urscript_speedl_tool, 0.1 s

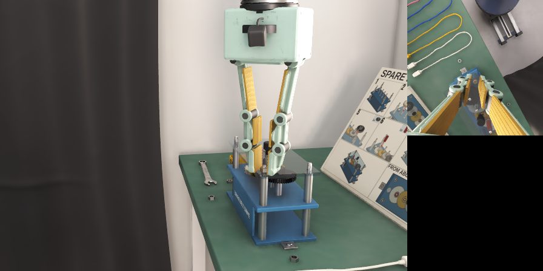R 101 217 680, 0 100 0, -88 0 48, 20. Base. Camera 370, 0 25 97, 100 0 0

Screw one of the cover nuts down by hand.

speedl(in_tool([0.000, 0.000, 0.000, 0.00, 0.00, -1.45]), a=5)
rq_move(226)
set_base([0.000, 0.000, 0.00])
